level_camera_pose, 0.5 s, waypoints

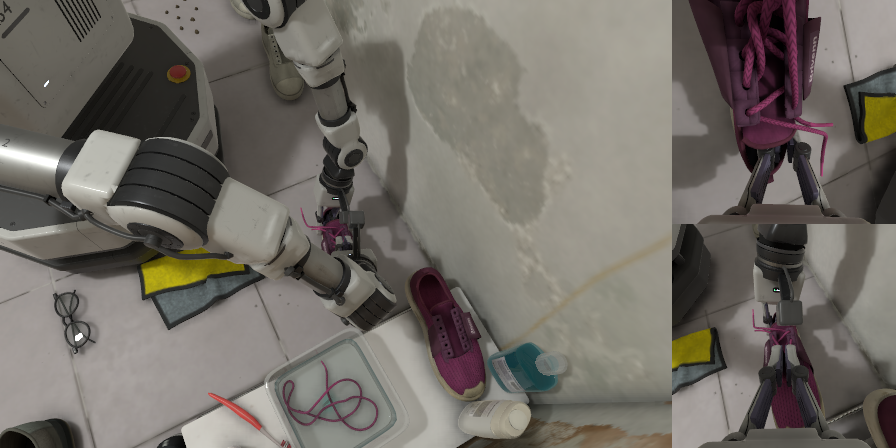R 58 764 293, -9 73 68, 99 2 11, 3. L 20 872 375, -16 91 -37, -97 -22 -13, 6. Camera 947, 5 91 40, 100 -5 0
R514691323491573568599502511003 L505718344484591463403478487006

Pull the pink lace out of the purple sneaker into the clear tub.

R515688321491573568599502511000 L503721346481592465405474484000
